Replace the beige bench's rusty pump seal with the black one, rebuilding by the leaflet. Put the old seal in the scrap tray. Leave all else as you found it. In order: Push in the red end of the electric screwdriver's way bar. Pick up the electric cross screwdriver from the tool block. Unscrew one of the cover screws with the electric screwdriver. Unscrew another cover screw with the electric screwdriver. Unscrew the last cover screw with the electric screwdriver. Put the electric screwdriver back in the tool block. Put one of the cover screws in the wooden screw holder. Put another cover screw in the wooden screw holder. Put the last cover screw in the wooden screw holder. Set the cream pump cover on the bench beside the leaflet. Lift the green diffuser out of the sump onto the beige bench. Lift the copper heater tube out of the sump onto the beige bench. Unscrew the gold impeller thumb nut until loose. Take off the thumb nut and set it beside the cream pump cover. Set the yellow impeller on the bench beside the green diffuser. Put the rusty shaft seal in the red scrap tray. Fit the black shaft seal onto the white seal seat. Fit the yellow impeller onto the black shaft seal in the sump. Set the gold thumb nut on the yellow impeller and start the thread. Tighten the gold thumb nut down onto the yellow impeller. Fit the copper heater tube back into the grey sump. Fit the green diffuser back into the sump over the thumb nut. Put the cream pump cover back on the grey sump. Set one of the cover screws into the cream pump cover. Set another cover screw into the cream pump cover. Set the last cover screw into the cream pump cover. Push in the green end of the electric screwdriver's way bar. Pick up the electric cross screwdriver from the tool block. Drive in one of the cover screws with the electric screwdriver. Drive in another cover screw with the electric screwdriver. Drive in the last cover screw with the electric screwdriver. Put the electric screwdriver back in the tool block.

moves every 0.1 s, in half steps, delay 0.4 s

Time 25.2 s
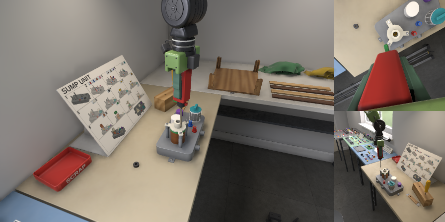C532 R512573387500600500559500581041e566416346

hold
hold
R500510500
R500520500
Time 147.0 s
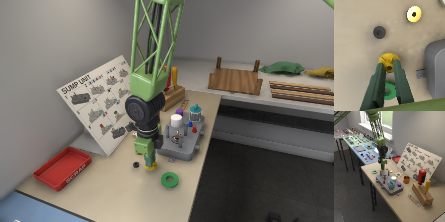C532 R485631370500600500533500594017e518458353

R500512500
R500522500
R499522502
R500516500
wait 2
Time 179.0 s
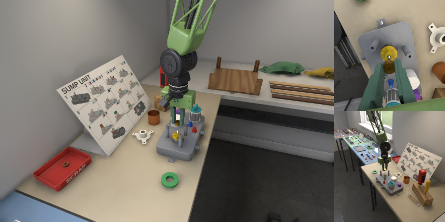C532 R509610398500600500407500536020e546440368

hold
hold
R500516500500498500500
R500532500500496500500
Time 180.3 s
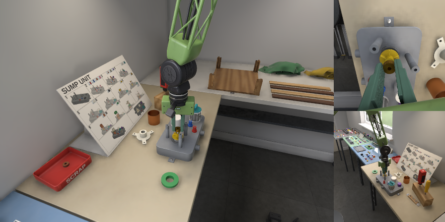C532 R509617398500600500400500506020e542445371

R500506500500466500500
R500504500500480500500
hold
hold
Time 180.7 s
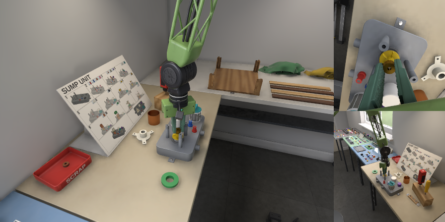C532 R509618398500600500404500470020e541447372

R500504500500524500500
R500504500500550500500
R500504500500566500500
R500504500500576500500
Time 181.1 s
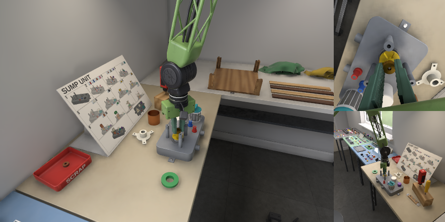C532 R509618398500600500409500459020e541447372

R500504500500580500500
R500504500500582500500
R501504498500582500500
R501504498500582500500
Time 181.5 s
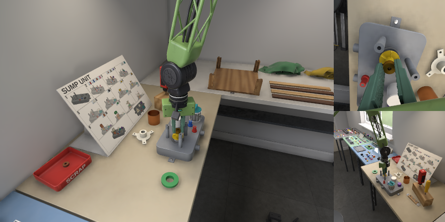C532 R509618398500600500400500496020e541447372

R501504498500582500500
R501504498500580500500
R501504498500580500500
R501504498500582500500
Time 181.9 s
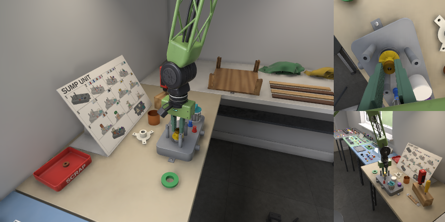C532 R509618398500600500416500554020e541447372

R501504498500582500500
R501504498500582500500
R501504498500582500500
R501504498500582500500
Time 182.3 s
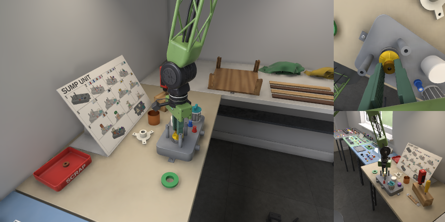C532 R509618398500600500462500592020e541447372

R501504498500582500500
R501504498500580500500
R502504497500580500500
R502504497500582500500
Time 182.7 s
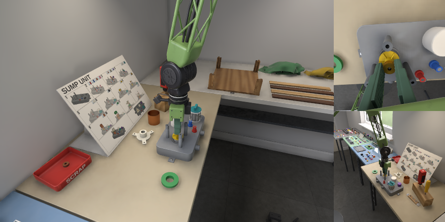C532 R509618398500600500522500598020e541447372

R502504497500582500500
R502504497500582500500
R501504496498582499500
R501504496498582499500
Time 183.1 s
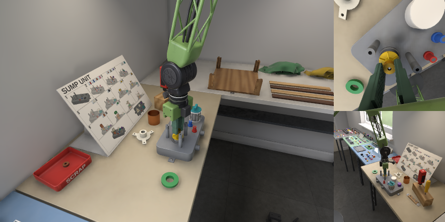C532 R509618398500600500574500568020e541447372

R501504496500580500500
R501504496500580500500
R500504497497582500500
R500504497499582502500
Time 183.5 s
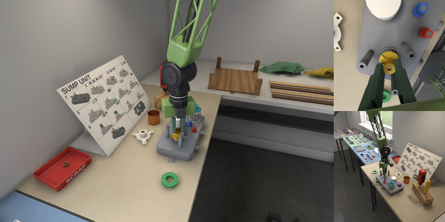C532 R509618398500600500599500513020e541447372

R500504497500582500500
R500504497500582500500
R500504497500580500500
R500504497500580500500
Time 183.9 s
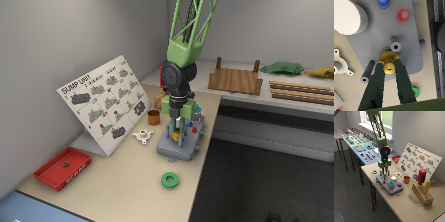C532 R509618398500600500589500454020e541447372

R500504497500582500500
R500504497499582502500
R500504497499574502500
R500504497498564499500
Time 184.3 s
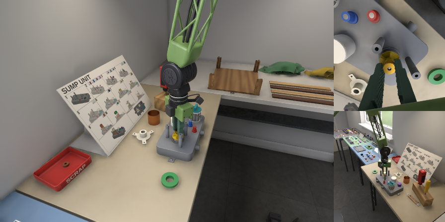C532 R510619398500600500546500411020e541447372

R500504497498546499500
hold
R500504497500506500500
hold
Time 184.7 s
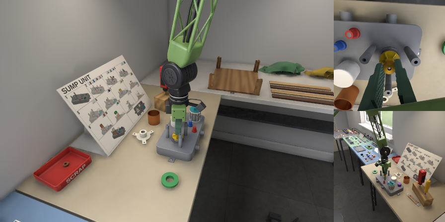C532 R510619398500600500491500400020e541447372

hold
hold
R500504497500502500512
hold
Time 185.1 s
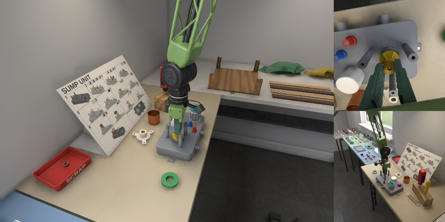C532 R510619398500600500477500403020e541447372

hold
hold
R499500502500486500500
R499500502500464500500
R500500500500444500500
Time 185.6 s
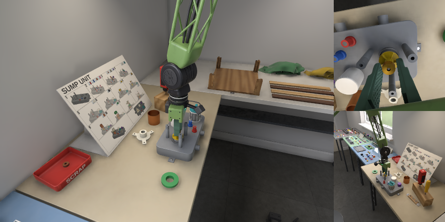C532 R509619398500600500477500403032e541447372

R501500498500430500500
R500500500498424499500
R500500500498422499500
R500500500500422500500
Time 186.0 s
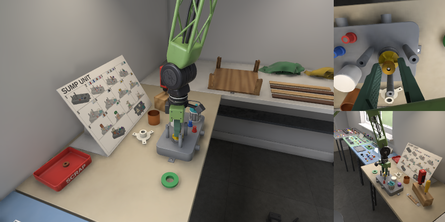C532 R509619398500600500489500401032e541447372

R500500500500422500500
R500500500500420500500
R500500500500420500500
R500500500500422500500
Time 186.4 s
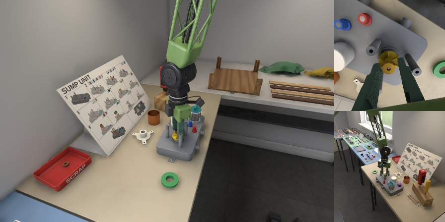C532 R509619398500600500545500411032e541447372

R500500500500422500500
R500500500500422500500
R500500500500422500500
R500500500500422500500
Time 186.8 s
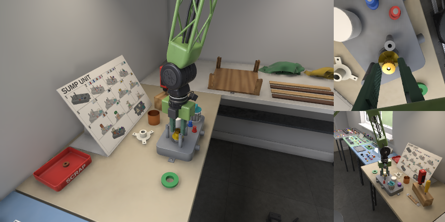C532 R509619398500600500588500453032e541447372

R500500500500420500500
R500500500500420500500
R500500500500422500500
R500500500500422500500
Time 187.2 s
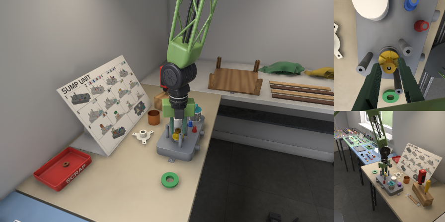C532 R509619398500600500599500511032e541447372

R500498500500422500500
R500500500498422499500
R500500500500422500500
R500500500500422500500
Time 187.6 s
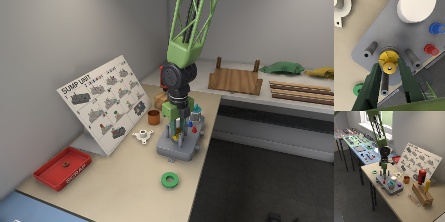C532 R509619398500600500575500566032e541447372

R500498500500420500500
R499500502500420500500
R500500500500422500500
R500500500500422500500
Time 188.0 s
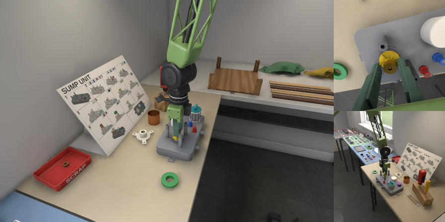C532 R509619398500600500524500597032e541447372

R500500500500422500500
R500500500500422500500
R500500500500420500500
R500500500500420500500
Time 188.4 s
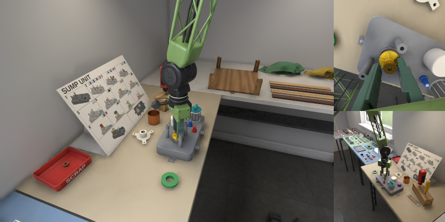C532 R509619398500600500463500593032e541447372

R500500500500422500500
R500500500500422500500
R500500500500422500500
R500500500500424500500
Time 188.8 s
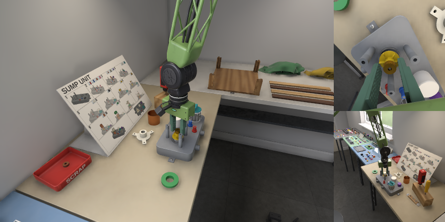C532 R509619398500600500416500555032e541447372

R500500500500432500500
R500500500500446500500
R500500500500470500500
R500500500500492500479
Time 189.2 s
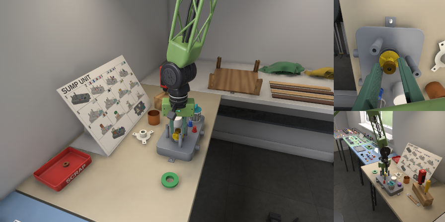C532 R509619398500600500400500497032e541447372

hold
hold
hold
hold
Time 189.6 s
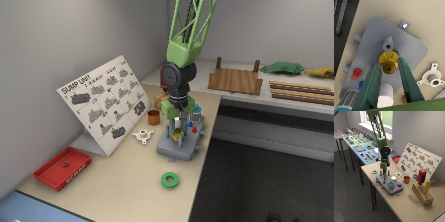C532 R509619398500600500409500459032e541447372

hold
R500500500500504500500
R500500500500524500500
R500500500500546500500
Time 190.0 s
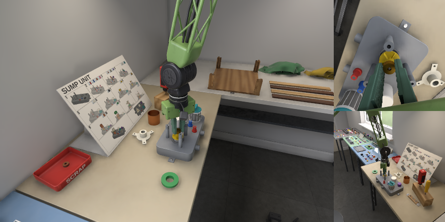C532 R509619398500600500409500459021e541447372

R500500500500564500500
R500500500500574500500
R500500500500578500500
R500500500500580500500
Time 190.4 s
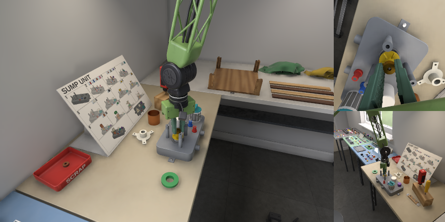C532 R509619398500600500406500466020e541447372

R501500498500580500500
R501500498500578500500
R501500498500578500500
R501500498500578500500
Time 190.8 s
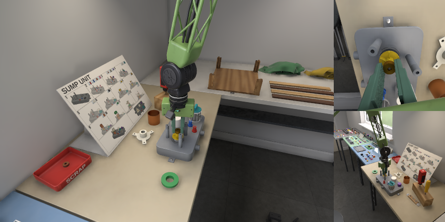C532 R509619398500600500402500520020e541447372

R501500498500578500500
R501500498500578500500
R501500498500580500500
R501500498500580500500
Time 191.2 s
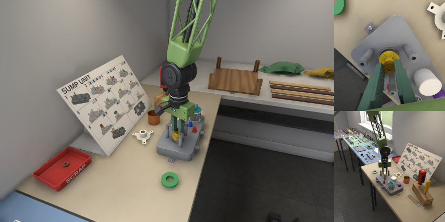C532 R509619398500600500431500573020e541447372

R501500498500578500500
R501500498500578500500
R501500498500578500500
R502500497500578500500
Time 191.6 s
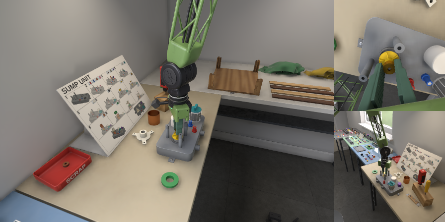C532 R509619398500600500485500599020e541447372

R502500497500578500500
R502500497498580499500
R502500497498580499500
R502500497500578500500
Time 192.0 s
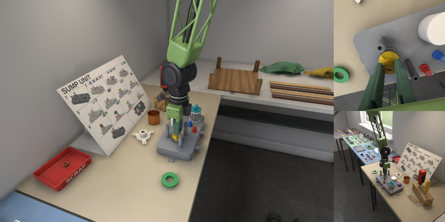C532 R509619398500600500544500590020e541447372

R501500496498578499500
R501500496498578499500
R501500496500578500500
R501500496500580500500
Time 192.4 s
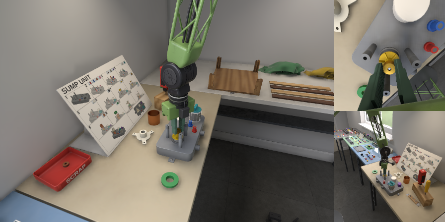C532 R509619398500600500588500548020e541447372

R500500497498580499500
R500500497498578499500
R500500497500578500500
R500500497500578500500
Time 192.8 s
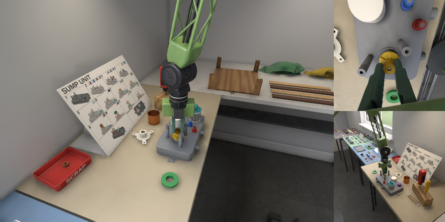C532 R509619398500600500599500489020e541447372

R500500497499578502500
R500500497499578502500
R500500497500578500500
R500500497500580500500
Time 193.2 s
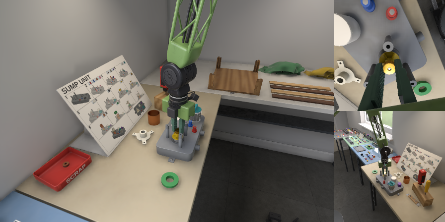C532 R509619398500600500575500434020e541447372

R500500497500574500500
R500500497500560500500
R500500497500540500500
R500500497500518500500
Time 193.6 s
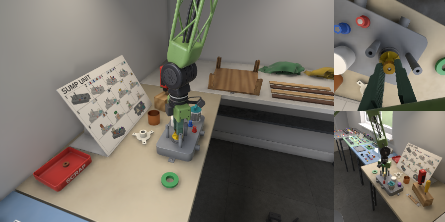C532 R510619398500600500524500403020e541447372

hold
hold
R498500499500500500511
hold
